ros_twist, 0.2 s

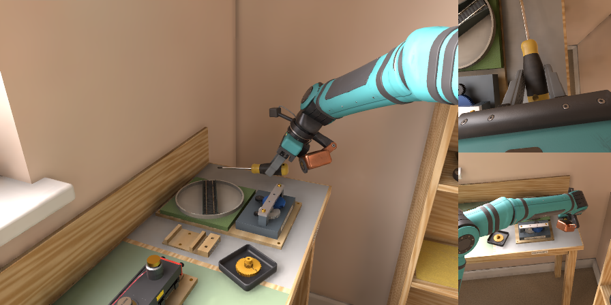R 551 -627 53, 51 4 -86, 8 -100 0, 33. Camera 338 214 494, 34 -84 -42, -93 -37 -1

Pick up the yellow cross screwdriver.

twist: {linear: {x: -0.055, y: 0.042, z: 0.199}, angular: {x: -0.12, y: 0.78, z: 0.47}}
gripper: {position: 0.000}
